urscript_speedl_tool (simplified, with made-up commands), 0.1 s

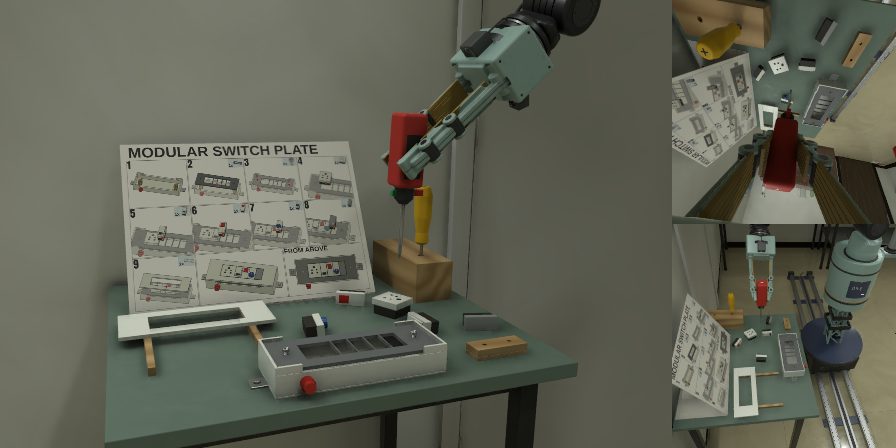R 106 82 893, -70 68 -23, 36 5 -93, 42. Camera 344, 0 20 98, 100 -1 0

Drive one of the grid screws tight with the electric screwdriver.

speedl(in_tool([-0.001, 0.222, 0.097, 0.00, 0.00, 0.00]), a=5)
rq_move(211)
